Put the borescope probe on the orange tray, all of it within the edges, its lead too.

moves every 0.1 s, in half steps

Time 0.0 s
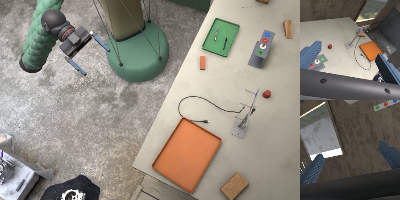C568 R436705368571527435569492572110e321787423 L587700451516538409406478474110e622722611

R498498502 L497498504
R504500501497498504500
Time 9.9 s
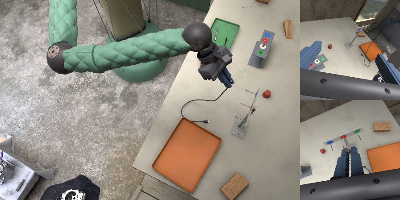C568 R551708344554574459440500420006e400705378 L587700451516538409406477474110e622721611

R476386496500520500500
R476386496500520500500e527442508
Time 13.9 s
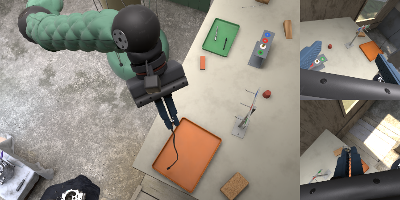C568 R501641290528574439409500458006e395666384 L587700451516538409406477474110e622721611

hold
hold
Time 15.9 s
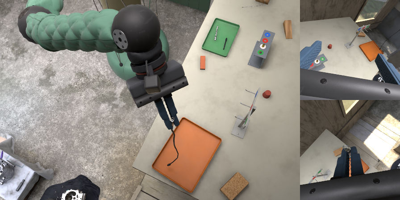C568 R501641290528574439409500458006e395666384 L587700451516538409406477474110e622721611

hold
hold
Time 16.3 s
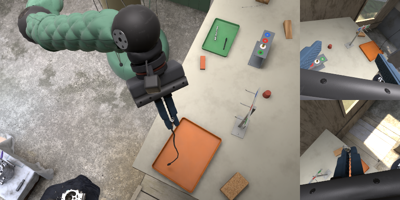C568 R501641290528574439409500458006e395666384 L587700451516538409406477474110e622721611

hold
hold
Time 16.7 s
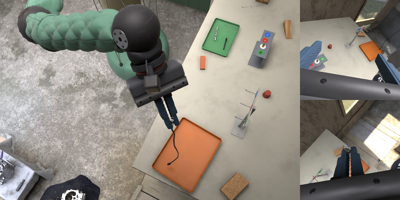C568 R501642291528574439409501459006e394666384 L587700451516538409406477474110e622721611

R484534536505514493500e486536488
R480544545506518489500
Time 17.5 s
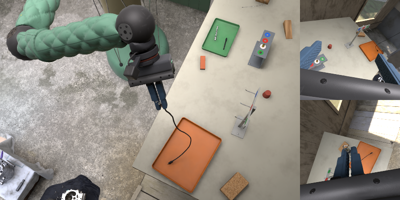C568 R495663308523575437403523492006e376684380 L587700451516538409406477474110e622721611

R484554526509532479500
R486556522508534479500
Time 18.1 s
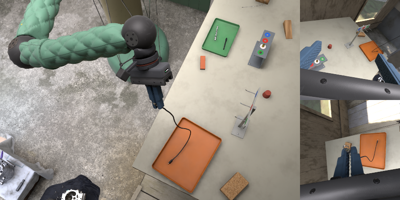C568 R492683315517576437417546532006e371695378 L587700451516538409406477474110e622721611

R504550513506532479500
R506550513506532479500e523546494
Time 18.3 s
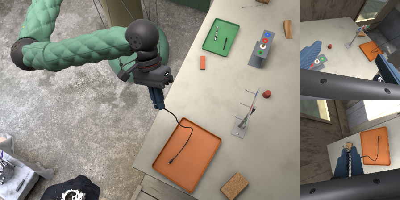C568 R492687316516576437423550540006e372699378 L587700451516538409406477474110e622721611

R508548513506532479500
R508546511506532479500
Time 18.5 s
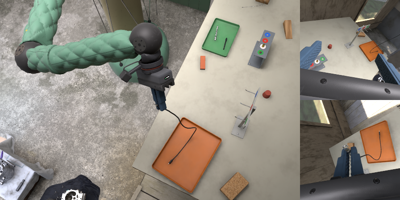C568 R494694318514576437435555552006e373704378 L587700451516538409406477474110e622721611

R509546510503532480500
R509546508504532478500
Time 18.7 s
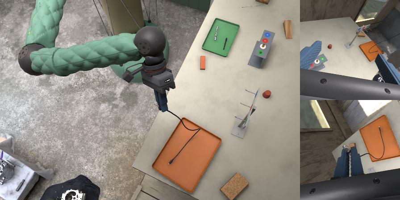C568 R495699319512576436446559560006e374707377 L587700451516538409406477474110e622721611

R509544506504532478500
R507546505504532478500
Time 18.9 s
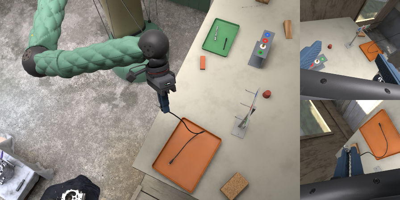C568 R496704319511576436458562567006e376711377 L587700451516538409406477474110e622721611

R505546505504532478500
R504546503504532478500
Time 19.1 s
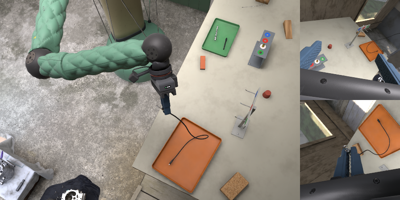C568 R497709320509576436472564572006e377715377 L587700451516538409406477474110e622721611

R504544501504532478500
R506544501504532478500
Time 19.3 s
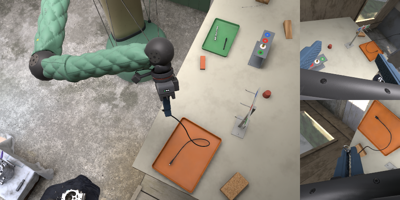C568 R498714320508577436486564575006e378719377 L587700451516538409406477474110e622721611

R506544501502534478500
R506544501502534478500e514514500
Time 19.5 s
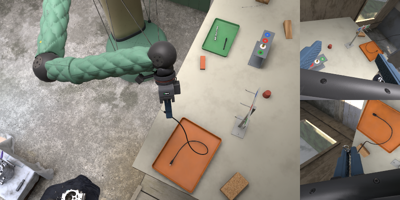C568 R499718320507577437496564577006e380723378 L587700451516538409406477474110e622721611

R506542499501532480500e514510500
R508540499502532478500e522524502
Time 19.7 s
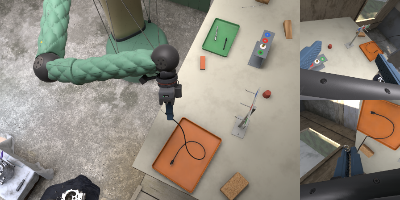C568 R500724319504577436514563576006e380723378 L587700451516538409406477474110e622721611

R512544502502532478500e526530502
R514542500502532478500e524510500
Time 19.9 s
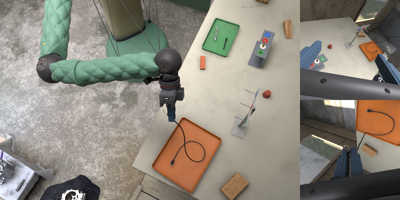C568 R501729320503577436528561574006e382726378 L587700451516538409406477474110e622721611

R518542501502534478500e528510501
R518540501502534478500e534518502
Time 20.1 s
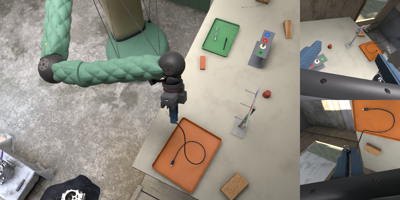C568 R503734319501577437542557571006e384727378 L587700451516538409406477474110e622721611

R520542503500532478500e530512501
R520540503499532480500e530508501
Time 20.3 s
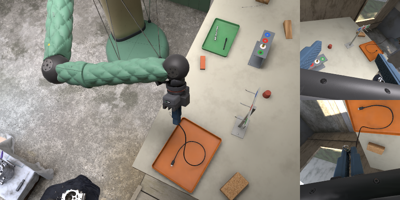C568 R506739320499578437555553565006e386728378 L587700451516538409406477474110e622721611

R520540503499532480500e540520503
R520542503499532480500e534518504
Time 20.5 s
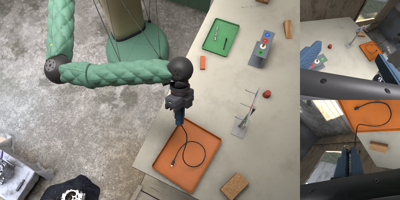C568 R508743320498578437566548557006e389730378 L587700451516538409406477474110e622722611

R518540501499532480500e534506502
R518538503500532478500e532514503
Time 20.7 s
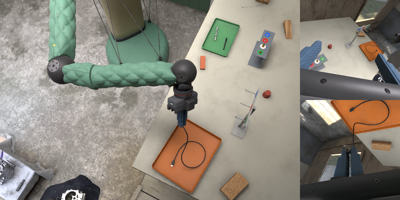C568 R511748320496578437576543548006e391730378 L587700451516538409406477474110e622721611

R513540504500532478500e530524505
R510540502498534477500e528510503
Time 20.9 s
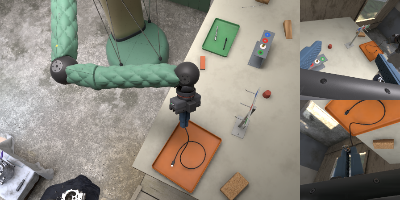C568 R512753320495578438585537539006e393732379 L587700451516538409406477474110e622722611

R508538499497532479500e528508503
R508538501497532479500e530520505
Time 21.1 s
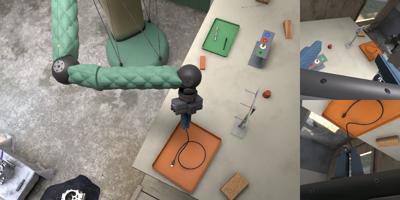C568 R514757320493578438591530528006e394732379 L587700451516538409406477474110e622721611

R504540501497532479500e524514504
R500538500497532479500e524508502
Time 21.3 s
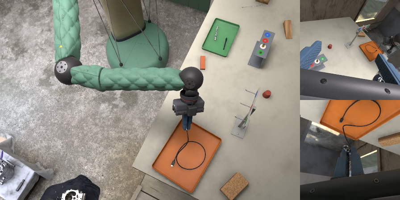C568 R515762320492578438596523516006e396734379 L587700451516538409406477474110e622722611

R498538498497534479500e521520506
R498540500497534479500e525532508
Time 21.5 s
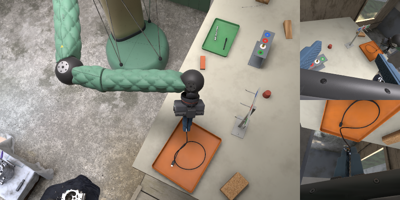C568 R515766320490578439599516504006e397735380 L587700451516538409406477474110e622722611

R496538497497532479500e517516505
R496536497497532479500e518506503
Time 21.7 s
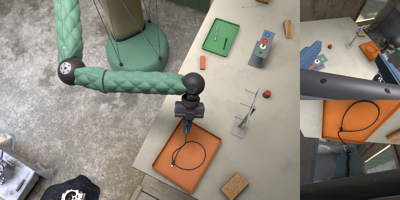C568 R515769320489579439599510495006e397737380 L587700451516538409406477474110e622722611

R494538497497534479500
R496538497495532479500
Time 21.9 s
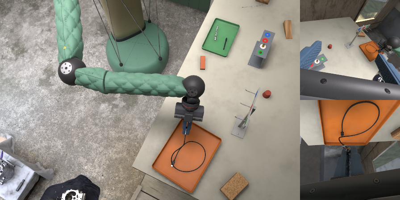C568 R515775319487579440598500479006e398739380 L587700451516538409406477474110e622721611

R497538495495532479500e519514505
R497536495495532481500e524502502
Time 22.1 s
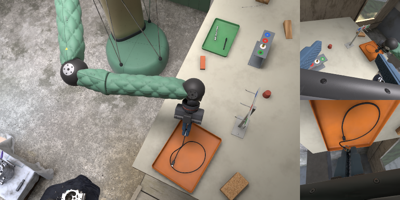C568 R514779318486579440594493468006e399741381 L587700451516538409406477474110e622721611

R497534493495534481500e525516506
R497538493495532481500
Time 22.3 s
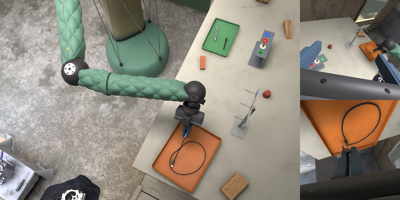C568 R514783318484579441589485456006e400742381 L587700451516538409406477474110e622722611

R497536491495532479500e525528510
R499540494493534479500e525510506
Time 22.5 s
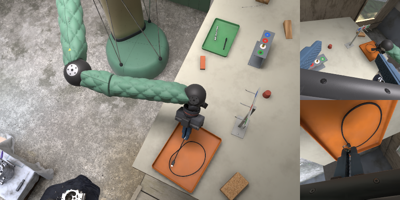C568 R514788317483579442581478446006e401745382 L587700451516538409406477474110e622722611

R501536494493532481500e532508505
R501536492495532481500e533522509
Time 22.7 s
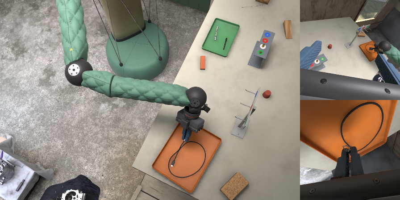C568 R515792316481579442572471437006e403745383 L587700451516538409406477474110e622721611

R499532492495530481500
R499530492495528483500
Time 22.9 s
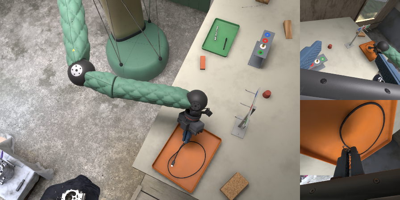C568 R515795315480580443565467432006e404748384 L587700451516538409406477474110e622722611

R501532492496520489500
R503532492497512493500
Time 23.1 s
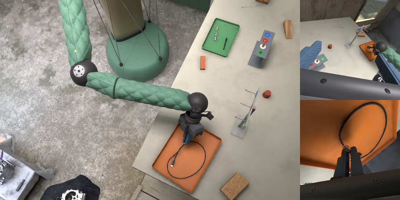C568 R515800314479580443555462426006e406750385 L587700451516538409406477474110e622722611

R501526494
R499518496
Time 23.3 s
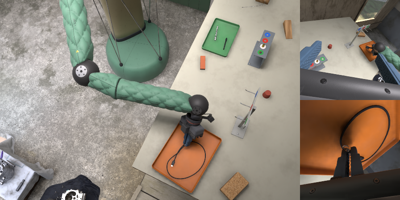C568 R516803313479580444553461425006e407752385 L587700451516538409406477474110e622722611

hold
hold
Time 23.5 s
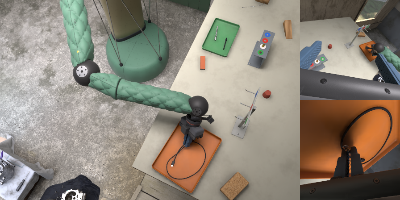C568 R516804313479580443553461425006e408753386 L587700451516538409406477474110e622722611

hold
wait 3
R500496500
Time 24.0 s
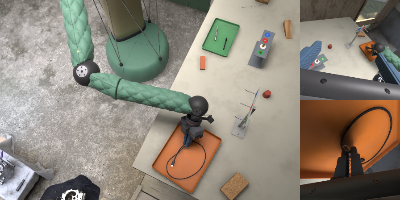C568 R516804313479580443553461425006e408753386 L587700451516538409406477474110e622722611

hold
hold
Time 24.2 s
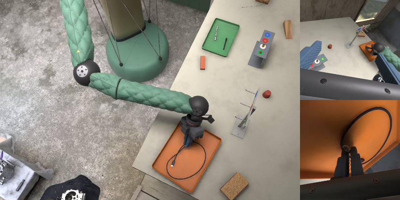C568 R516804312479580443553461425006e408752386 L587700451516538409406477474110e622722611

R498496502
hold
R498496502500502500513
hold
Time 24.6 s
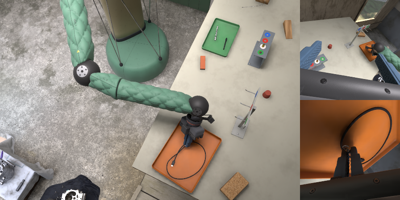C568 R516804312479580443553461425006e408752386 L587700451516538409406477474110e622722611

hold
hold
